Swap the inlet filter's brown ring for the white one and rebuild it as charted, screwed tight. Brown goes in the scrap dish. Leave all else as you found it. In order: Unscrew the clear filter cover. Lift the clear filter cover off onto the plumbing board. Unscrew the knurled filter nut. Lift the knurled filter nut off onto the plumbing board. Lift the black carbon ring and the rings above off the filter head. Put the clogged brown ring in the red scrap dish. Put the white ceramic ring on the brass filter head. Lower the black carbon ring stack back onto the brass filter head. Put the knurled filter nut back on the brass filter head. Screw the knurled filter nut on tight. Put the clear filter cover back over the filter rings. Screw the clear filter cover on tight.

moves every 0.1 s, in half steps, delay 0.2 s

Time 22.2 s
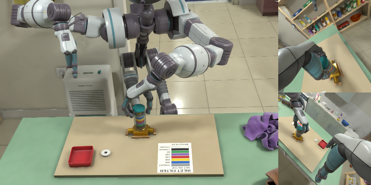C533 R409703624500600501520501402083t521486652i522626654m508554593e329678733 L478741586500600499600500503051t521478654i534406655m509407655e578715665

L499502503502512499500t499499499i500502499m500501499
Lt500491499i499504499m500503499
Lt501483498i499506499m500505498
Lt501480496i499509498m500508497
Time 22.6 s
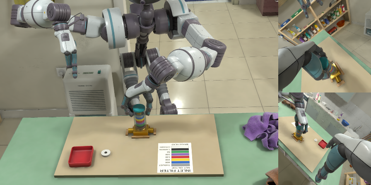C533 R409703624500600501520501402083t521486652i522626654m508554593e329678733 L478741587499600499599501483048t522479653i534410655m509410655e569716663

hold
L498502501t501481496i499510498m500509497
Lm500509498
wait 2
L498502501500478500500e527498505
L498502501500456500500
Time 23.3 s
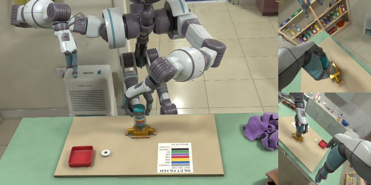C533 R409703624500600501520501402083t521486652i522626654m508554593e329678733 L478741587500600500599500483045t522477653i534411654m509411654e569716663

L500500500500434500500e574478521
L500502500500420500500
L500502500500414500500e569458525
L500502500498416501500
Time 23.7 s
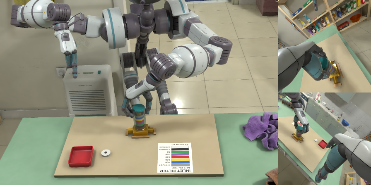C533 R409703624500600501520501402083t521486652i522626654m508554593e329678733 L478741587500600500599500517045t521477653i534411654m509411654e577714665

L500502500498418501500
L501502502498420501500
L500502500500420500500e502476504
L500500500500416500500t504480497
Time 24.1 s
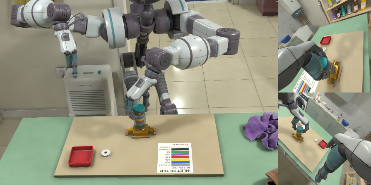C533 R409703624500600501520501402083t521486652i522626654m508554593e329678733 L478741587500600500572500569045t520477653i534412654m509411654e588705670

L500502500499412498500
L498500501499408498500
L498500501499402498500e428458483
L497500499499398498500
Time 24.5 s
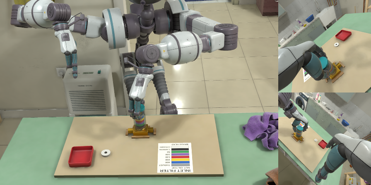C533 R409703624500600501520501402083t521486652i522626654m508554593e329678733 L478741587499600501521499598045t521477653i534411654m509411654e586699669

Re500500500 L497500499498396496500e396468481
L497500499500394496500e385476481
L496500500500394496500e377454492
L496498500501394497500e372456496
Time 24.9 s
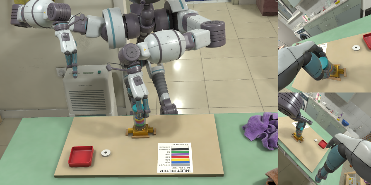C533 R409703625499600501520501402083t521486652i522626654m508554593e329678733 L478741587499600500451499587045t521477653i534411654m509411654e571693666

L497496499501394497500
L497496499501396497500e376486503
L498500501501404497500e375460517
L496496502500412496500e368446529
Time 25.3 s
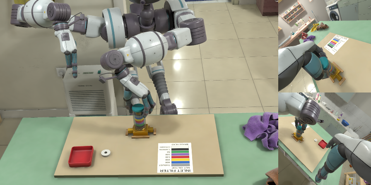C533 R409703624499600501520501402083t521486652i522626654m508554593e329678733 L478741587499600501405499531045t521477653i534411655m509411654e547687664

L498494501501422497500t505481496e376460532
L499494498499434498500e388478531
L499494498497456499500e422490521
L499492498
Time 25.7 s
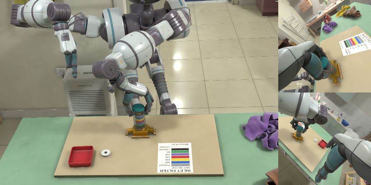C533 R408703625500600501520501402083t521486652i522626654m508554593e329678733 L478741587500600501404500471045t523477653i534411655m509411654e522679668

L500496500500496500500t501481497
hold
hold
L500490500e495492504
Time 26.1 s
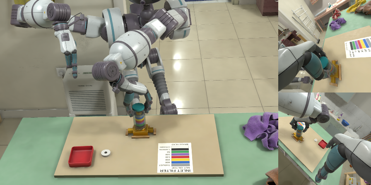C533 R409703624500600501520501402083t521486652i522626654m508554593e329678733 L478740587500600500409500459045t524477653i534411655m509411654e512678671

L500476500e487484510
L500458500500510500500t500481496e495472513
L500444500500524500500e516464510
L500434500500534500500e536458510
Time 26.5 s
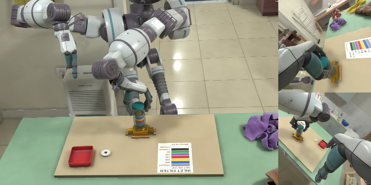C533 R409703624500600501520501402083t521486652i522626654m508554593e329678733 L478737587500600500409500459045t524477653i534411655m509411654e511677672

L503430501500538500500e543458506
L508432503500538500500e554458506
L519438502500538500500e568462503
L536448505501538502500e591464501
